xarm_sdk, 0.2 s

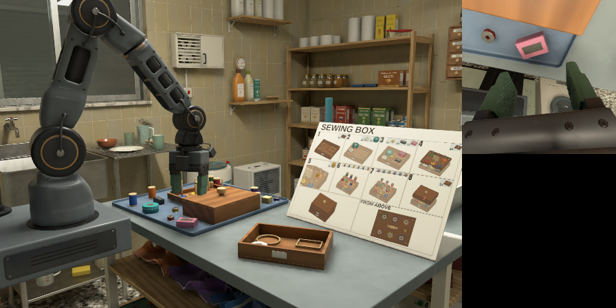R 364 -80 108, -8 -6 -99, 47 -88 1, 66. Base. Camera -229 -947 381, 64 75 -17, 76 -65 -2
arm.set_servo_cartesian([364.4, -80.2, 108.2, 179.4, 5.8, 27.8])
arm.set_gripper_position(594)
base.move(0.0, 0.0, 0.0)

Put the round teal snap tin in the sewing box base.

arm.set_servo_cartesian([357.9, -24.8, 107.1, 179.8, 6.8, 36.8])
base.move(0.2, 0.0, 0.0)
